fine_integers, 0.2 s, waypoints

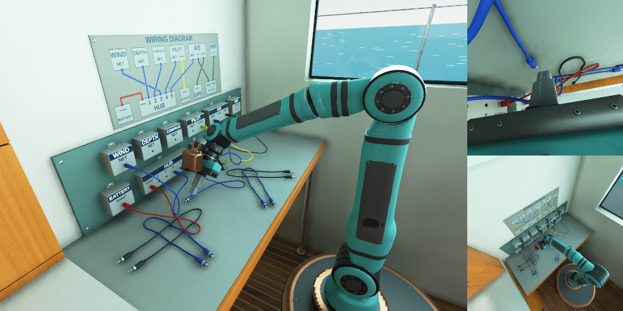R 614 157 41, 8 70 -71, -99 12 0, 0. Camera 107 696 531, 47 -76 -44, -86 -51 -4
61419,15711,4104,-16417,18446,6765,0

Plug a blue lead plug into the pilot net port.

63010,15643,3067,-16426,18455,6752,2500
